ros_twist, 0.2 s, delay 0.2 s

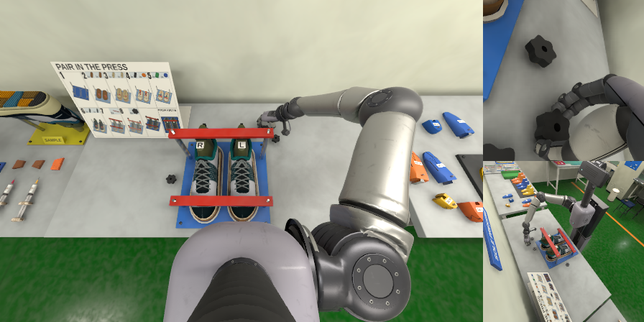R 553 -112 819, 0 0 -100, 46 89 0, 31, tips 13 16 104, 20 60 105, 5 59 105, -9 34 54. Base. Head 0 66. Camera 111 -2 1441, 41 0 -91, 0 -100 0

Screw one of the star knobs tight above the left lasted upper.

twist: {linear: {x: -0.003, y: 0.000, z: 0.133}, angular: {x: 0.01, y: 0.01, z: 0.13}}
gripper: {position: 0.015}
thumb: {thumb_x: 0.002, thumb_y: 0.005, thumb_z: -0.001}
index: {index_x: 0.000, index_y: 0.000, index_z: 0.000}
middle: {middle_x: 0.000, middle_y: 0.000, middle_z: 0.000}
ring: {ring_x: 0.000, ring_y: 0.000, ring_z: -0.008}
cmd_vel: {linear: {x: 0.000, y: 0.000}, angular: {z: 0.00}}
head: {pan: 0.00, tilt: 0.00}
